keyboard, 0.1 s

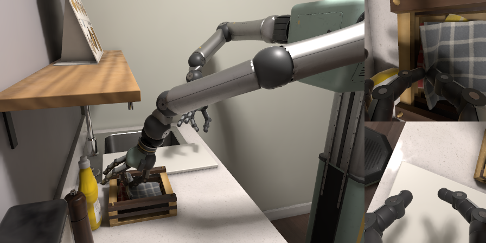R 76 401 1045, 10 81 -58, -75 -32 -57, 32, tips 0 -26 145, 23 102 129, 0 24 147, -23 102 129. L -180 472 741, -45 88 13, 89 43 16, 0, tips 0 10 145, 23 -78 145, 0 -7 147, -23 -77 145. Base. Camera 1465, 0 33 94, 100 1 0

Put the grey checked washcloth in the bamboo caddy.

R> x1 L> a2 f2
